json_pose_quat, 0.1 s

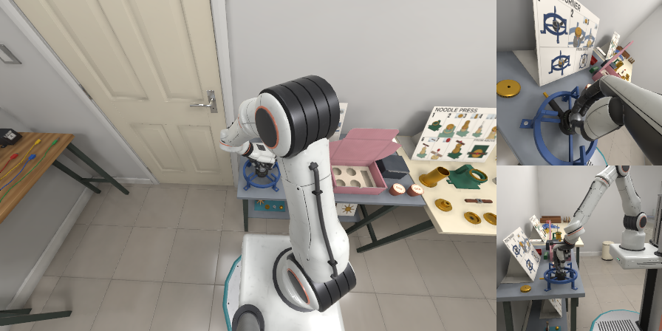R 540 117 99, 1 -4 -100, 36 -93 4, 16, tips 22 47 176, 34 82 177, 9 87 178, -14 61 80, -31 59 72. Base. Camera 14 162 829, 58 3 -81, 5 -100 0
{"arm": {"position": [0.540, 0.117, 0.099], "rotation": [0.022, 0.983, 0.182, 0.001], "gripper": 0.016, "thumb": [0.022, 0.047, 0.176], "index": [0.034, 0.082, 0.177], "middle": [0.009, 0.087, 0.178], "ring": [-0.014, 0.061, 0.080], "little": [-0.031, 0.059, 0.072]}, "base": [0.000, 0.000, 0.000]}

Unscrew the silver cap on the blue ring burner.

{"arm": {"position": [0.539, 0.115, 0.100], "rotation": [0.026, 0.918, 0.395, 0.009], "gripper": 0.001, "thumb": [0.022, 0.068, 0.170], "index": [0.032, 0.075, 0.174], "middle": [0.008, 0.077, 0.174], "ring": [-0.015, 0.061, 0.079], "little": [-0.030, 0.059, 0.073]}}
